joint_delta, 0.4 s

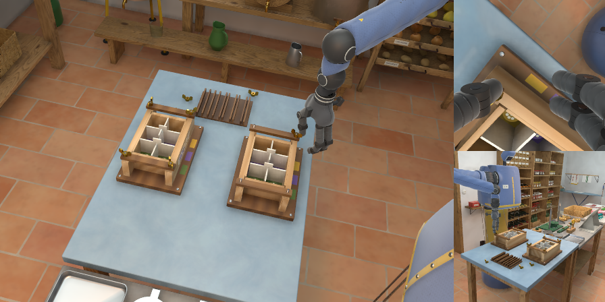R joints 110 67 -123 132 -75 -4 10, 524 -404 108, 0 -1 -100, -78 62 0, 51, tips 0 -40 177, 15 33 178, -15 34 178. Torso joints 775. Base. Camera 413 602 1108, 24 -62 -75, -89 -45 9

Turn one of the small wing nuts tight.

R495506505499504503474480t500521495i500500500m500500500 T502 B500500500
